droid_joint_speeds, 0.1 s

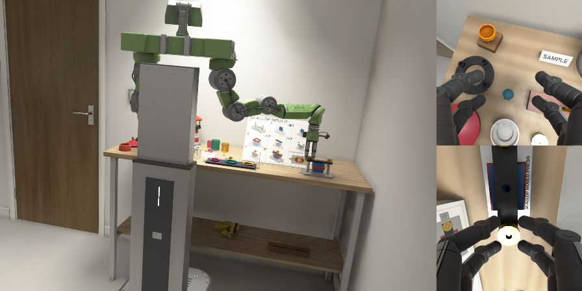R joints 61 27 64 1 37 -113 156, 351 -679 103, 0 0 -100, -100 0 0, 21, tips 19 -18 147, 18 19 146, -18 19 147, -18 -19 146. L joints 15 -29 82 61 29 -97 118, 568 330 149, 52 15 -84, 24 -97 -3, 64, tips 18 40 147, 18 -40 146, -18 -40 146, -18 40 147. Torso joints 804. Base. Camera -1554 -535 544, 96 19 -22, 21 -97 8

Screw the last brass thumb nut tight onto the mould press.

[-0.01, 0.00, -0.05, 0.07, 0.02, -0.04, -0.40, 0.82, 0.000, 0.000, 0.000, 0.000, -0.016, 0.002, 0.000, 0.000, 0.000, 0.000, 0.000, 0.000, 0.00, 0.00, 0.00, 0.00, 0.00, 0.00, 0.00, 0.49, 0.000, 0.000, 0.000, 0.000, 0.000, 0.000, 0.000, 0.000, 0.000, 0.000, 0.000, 0.000, 0.000, 0.000, 0.000, 0.00]
